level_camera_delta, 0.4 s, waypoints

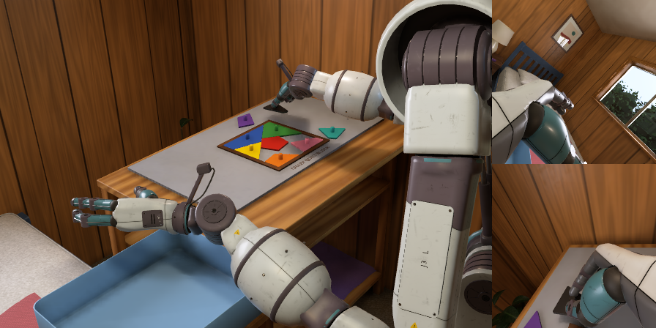R 84 783 1897, -60 70 38, 58 6 81, 0, tips 21 43 152, 24 72 154, 9 54 80. L -310 626 1019, -66 18 73, 75 16 64, 119, tips 21 14 152, 30 -130 154, 6 -130 154. Base. Camera 865, -2 48 88, 100 4 0

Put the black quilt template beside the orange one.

R481503394499544500501t503513497i502488496m500501498 L500500500 B500500500
